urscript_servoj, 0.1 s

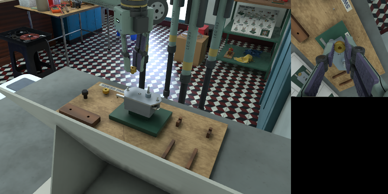R joints 22 104 -70 112 -68 102 -159, 562 248 160, -1 0 -100, -96 28 0, 19. Torso joints 618. Camera 967 666 437, -62 -56 -55, -69 72 5
servoj([0.3918, 1.8219, -1.2259, 1.9572, -1.1948, 1.7864, -2.7744])
rq_move(214)
set_torso([0.618])

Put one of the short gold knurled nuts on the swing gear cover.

servoj([0.2564, 1.8422, -1.2609, 1.8525, -1.2146, 1.7853, -2.7993])
rq_move(255)
